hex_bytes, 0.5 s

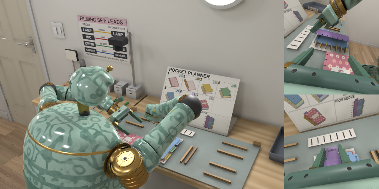R 77 862 1228, 36 76 53, 84 -1 -55, 39. L -101 849 1226, 74 48 -47, -54 0 -84, 110. Base. Camera 1739, -3 48 88, 100 7 0

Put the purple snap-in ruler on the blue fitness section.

7A9769855800800800BC7800800800800800800006800800800
